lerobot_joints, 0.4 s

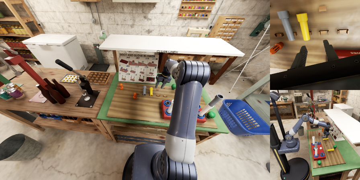R joints 3 49 60 11 75 -17, 608 14 133, -7 20 -98, 17 -96 -21, 44. Torso joints 518. Base. Camera 21 162 703, 68 8 -73, 11 -99 0
{"j1.pos": 3.1, "j2.pos": 49.2, "j3.pos": 60.4, "j4.pos": 11.5, "j5.pos": 75.1, "j6.pos": -16.8, "grip.pos": 40, "t1.pos": 517.8, "forward.pos": 0.0, "left.pos": 0.0, "turn_left.pos": 0.0}

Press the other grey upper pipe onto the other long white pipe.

{"j1.pos": -11.4, "j2.pos": 49.8, "j3.pos": 63.4, "j4.pos": 1.1, "j5.pos": 63.4, "j6.pos": 9.6, "grip.pos": 40, "t1.pos": 517.7, "forward.pos": 0.1, "left.pos": 0.0, "turn_left.pos": 0.0}
